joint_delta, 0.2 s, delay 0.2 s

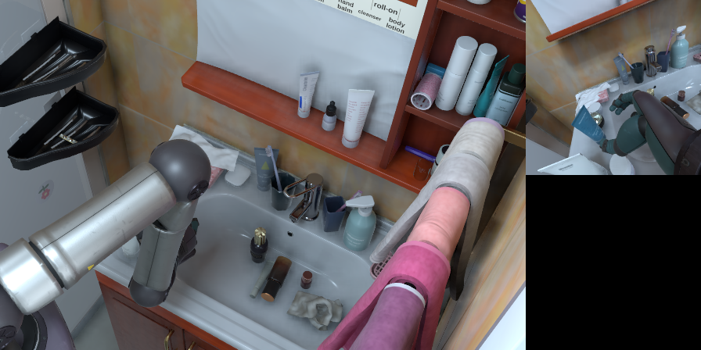R joints -8 86 5 106 -30 -70 56, 458 236 225, 6 82 -57, 100 -7 0, 57, tips 15 11 125, 24 82 125, 6 83 125, -10 40 66, -21 39 59. Torso joints 938. Camera 113 -543 1542, 37 47 -80, 82 -57 4

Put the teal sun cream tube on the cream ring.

R487518511473513512496501i500500500m500500500r500500500l500500500
